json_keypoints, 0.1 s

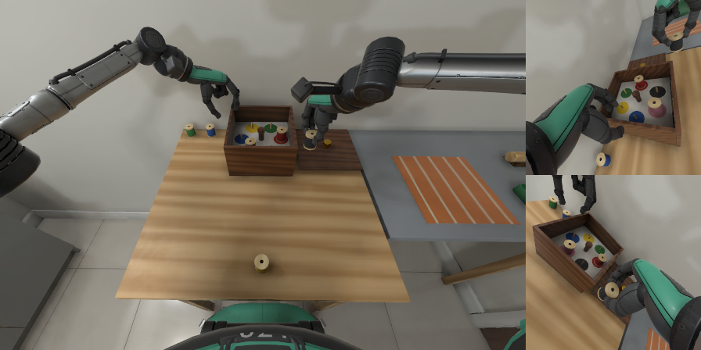R 509 -124 181, 0 0 -100, 98 20 0, 24, tips 15 28 123, 24 68 125, 6 67 125, -10 42 56, -22 42 51. L 636 106 169, -5 -21 -98, -55 82 -15, 39, tips 15 -20 124, 24 -74 126, 6 -74 126, -10 -40 66, -22 -39 60. Base. Head 0 45. Camera 130 0 500, 62 0 -78, 0 -100 0
{"right": {"points": [509.2, -124.3, 300.7, 487.0, -128.2, 180.8, 530.3, -119.6, 180.6], "thumb": [15.2, 28.5, 123.4], "index": [23.9, 67.9, 125.0], "middle": [6.4, 67.3, 124.8], "ring": [-10.1, 42.1, 56.1], "little": [-22.0, 42.1, 51.1]}, "left": {"points": [641.9, 131.6, 286.3, 619.6, 130.6, 164.7, 652.0, 81.8, 173.6], "thumb": [14.7, -19.7, 124.5], "index": [23.9, -74.2, 125.6], "middle": [5.8, -73.8, 125.5], "ring": [-9.5, -40.2, 65.7], "little": [-21.6, -39.1, 59.9]}, "base": [0.0, 0.0, 0.000], "head": [-0.002, 0.785]}

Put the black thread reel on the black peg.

{"right": {"points": [521.5, -104.2, 309.3, 506.9, -109.0, 189.4, 534.9, -98.9, 189.3], "thumb": [16.0, 41.9, 119.4], "index": [22.7, 60.9, 123.7], "middle": [6.3, 60.1, 122.6], "ring": [-10.5, 41.6, 56.7], "little": [-21.3, 41.3, 51.5]}, "left": {"points": [659.6, 148.7, 276.5, 648.0, 159.8, 154.0, 678.9, 109.7, 160.9], "thumb": [14.8, -19.5, 124.5], "index": [23.8, -74.0, 125.5], "ring": [-9.5, -40.3, 66.0], "little": [-21.5, -39.1, 60.0]}, "base": [0.2, 0.0, 0.000], "head": [-0.002, 0.784]}
